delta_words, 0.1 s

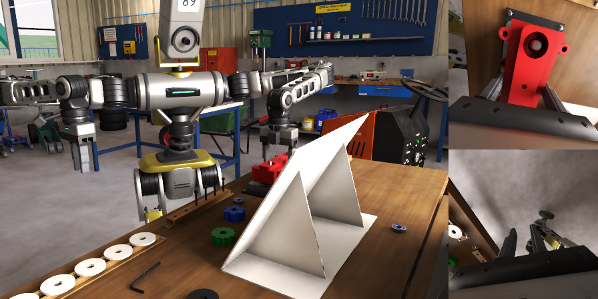R -384 281 937, 1 100 0, -71 1 70, 28. L 165 344 1126, 0 100 0, 82 0 -58, 74. Base. Camera 412, 0 25 97, 100 2 0

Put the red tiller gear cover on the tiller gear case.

R right 0 L down 6 tipaway 0 close 10 B500500500
